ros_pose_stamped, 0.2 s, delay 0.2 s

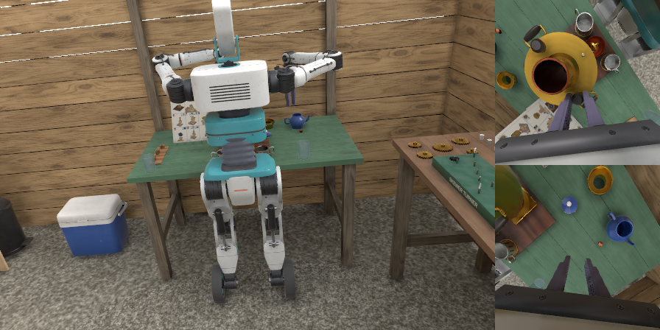R 461 -300 958, 0 0 -100, 68 -74 0, 35. L 386 63 1031, 0 -1 -100, -87 50 0, 26. Base. Camera -1606 -115 1619, 89 4 -45, 0 -100 -10
right_pose: {position: {x: 0.4610, y: -0.3002, z: 0.9580}, orientation: {x: -0.932, y: -0.363, z: 0.001, w: 0.001}}
right_gripper: {position: 0.0346}
left_pose: {position: {x: 0.3857, y: 0.0626, z: 1.0308}, orientation: {x: 0.500, y: -0.866, z: 0.003, w: 0.001}}
left_gripper: {position: 0.0265}
base: {forward: 0.0000, left: 0.0000, turn_left: 0.000}

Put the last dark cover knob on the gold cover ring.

left_pose: {position: {x: 0.3853, y: 0.0626, z: 1.0228}, orientation: {x: 0.500, y: -0.866, z: 0.003, w: 0.001}}
left_gripper: {position: 0.0186}
base: {forward: -0.0002, left: 0.0000, turn_left: 0.000}
